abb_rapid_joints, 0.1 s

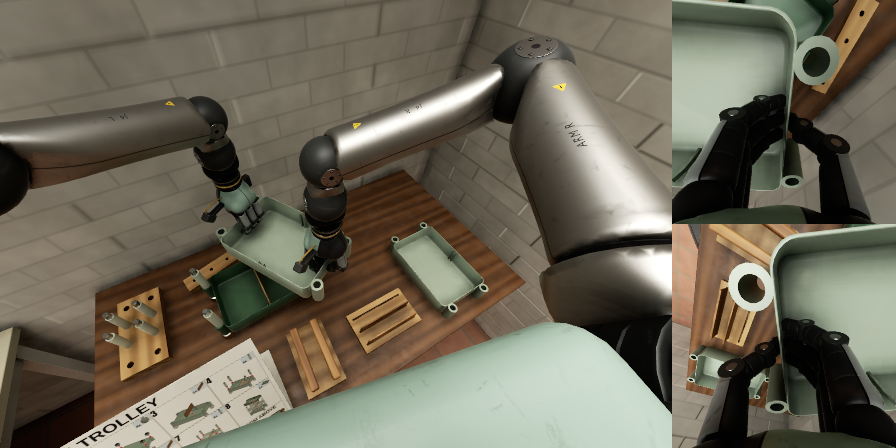R joints 101 25 -111 118 -70 0 138, 430 -87 274, 1 1 -100, 73 68 2, 0, tips 0 -8 144, 23 6 146, 0 6 146, -23 6 146. L joints 98 13 -113 72 -72 14 13, 616 88 275, 0 0 -100, 72 69 0, 0, tips 0 8 144, 23 -6 146, 0 -6 146, -23 -6 146. Torso joints 811. Base. Camera 129 -21 830, 59 -17 -79, -28 -96 0
T_ROB_R: MoveAbsJ [101.0,25.2,-111.0,118.1,-70.4,0.4,138.2], vmax, fine, tool0;
T_ROB_R: g_MoveTo 0.0;
T_ROB_R: Set_thumb [0.0,-8.2,143.7];
T_ROB_R: Set_index [23.0,5.5,145.6];
T_ROB_R: Set_middle [0.0,5.6,146.3];
T_ROB_R: Set_ring [-23.0,5.9,146.2];
T_ROB_L: MoveAbsJ [98.1,12.7,-113.1,71.8,-71.7,13.8,13.5], vmax, fine, tool0;
T_ROB_L: g_MoveTo 0.0;
T_ROB_L: Set_thumb [0.0,8.1,143.9];
T_ROB_L: Set_index [23.0,-5.8,146.1];
T_ROB_L: Set_middle [0.0,-5.8,146.1];
T_ROB_L: Set_ring [-23.0,-5.7,146.1];
Set_torso [810.7];
Set_base [0.0,0.0,0.0];

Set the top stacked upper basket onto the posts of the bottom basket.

T_ROB_R: MoveAbsJ [101.3,24.3,-111.2,116.0,-70.5,1.6,133.0], vmax, fine, tool0;
T_ROB_R: Set_thumb [0.0,28.8,114.8];
T_ROB_R: Set_index [23.0,-14.8,134.3];
T_ROB_R: Set_middle [0.0,-19.3,132.3];
T_ROB_R: Set_ring [-23.0,-18.0,132.2];
T_ROB_L: MoveAbsJ [98.1,14.9,-112.5,73.7,-72.5,12.5,17.0], vmax, fine, tool0;
T_ROB_L: g_MoveTo 0.6;
T_ROB_L: Set_thumb [0.0,-28.9,115.9];
T_ROB_L: Set_index [23.0,17.1,133.3];
T_ROB_L: Set_middle [0.0,17.0,133.2];
T_ROB_L: Set_ring [-23.0,17.0,133.3];
Set_base [0.1,-0.2,0.0];
